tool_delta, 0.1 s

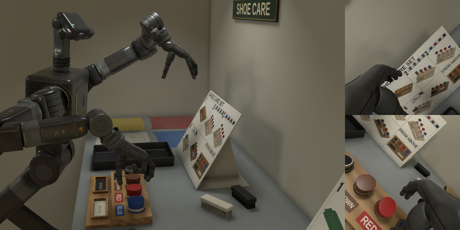R -117 505 1146, 0 100 0, 92 0 39, 70, tips 15 4 124, 24 89 125, 7 89 125, -10 40 66, -22 39 60. L 26 249 1541, 0 100 0, -100 0 2, 96, tips 15 12 123, 21 -106 124, 4 -106 125, -13 -107 122, -28 -104 102. Base. Camera 602, 0 25 97, 100 0 0

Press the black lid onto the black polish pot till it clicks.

R459485500500500503501t500499500i500500500m500500500r500500500l500500500 L501500500500500500500 B500500500
